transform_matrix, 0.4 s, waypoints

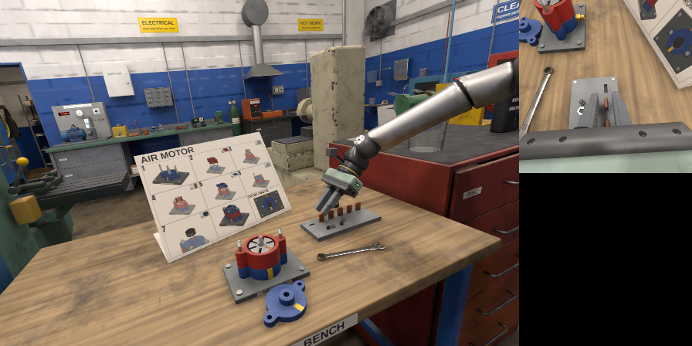R 381 -499 54, 69 16 -70, 23 -97 0, 20. Base. Camera 623 102 377, -11 -95 -29, -98 15 -11
matrix: 0.685 0.230 0.691 0.381 0.163 -0.973 0.162 -0.499 0.710 0.001 -0.705 0.054; gripper: 0.020
base: 0.000 0.000 0.000

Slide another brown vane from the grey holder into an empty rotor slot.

matrix: 0.689 0.215 0.693 0.385 0.152 -0.977 0.151 -0.498 0.709 0.001 -0.705 0.047; gripper: 0.000
